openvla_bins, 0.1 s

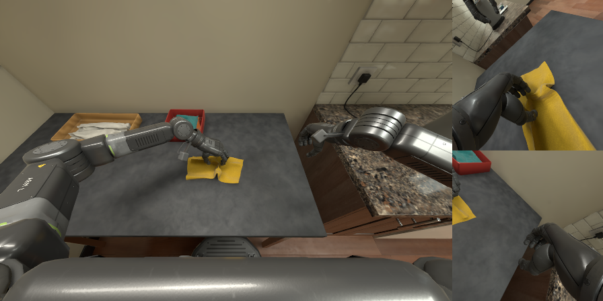R 282 -7 532, 0 60 80, -14 -79 60, 34, tips 15 22 124, 21 71 125, 4 71 125, -12 71 121, -27 74 109. L -46 52 658, 2 61 80, -100 1 1, 44, tips 15 -17 124, 21 -76 125, 4 -77 125, -13 -77 122, -27 -79 109. Base. Head 0 53. Camera 593, 0 -60 -80

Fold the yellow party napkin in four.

128 128 128 128 128 128 90 128 128 128 128 128 128 128 128 128 128 128 128 128 128 128 127 129 129 128 128 128 117 128 128 128 128 128 128 128 128 128 128 128 128 128 128 128 128 128 128 128 128
